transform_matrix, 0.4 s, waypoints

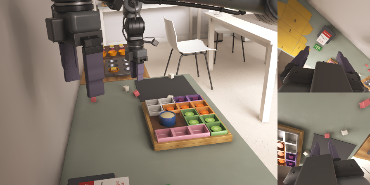R 84 -368 99, 2 0 -100, 21 -98 0, 31. L 394 187 337, 5 4 -100, 22 -98 -3, 94. Base. Camera 462 658 517, -32 -86 -41, -93 37 -7
right matrix: 0.977 0.213 0.023 0.084 0.213 -0.977 0.003 -0.368 0.023 0.002 -1.000 0.099; gripper: 0.031
left matrix: 0.975 0.216 0.048 0.394 0.214 -0.976 0.041 0.187 0.055 -0.030 -0.998 0.337; gripper: 0.094
base: 0.000 0.000 0.000

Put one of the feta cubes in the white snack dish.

right matrix: 0.942 0.336 0.001 0.105 0.336 -0.942 0.000 -0.460 0.001 0.000 -1.000 0.088
left matrix: 0.975 0.216 0.048 0.394 0.214 -0.976 0.042 0.187 0.055 -0.031 -0.998 0.337
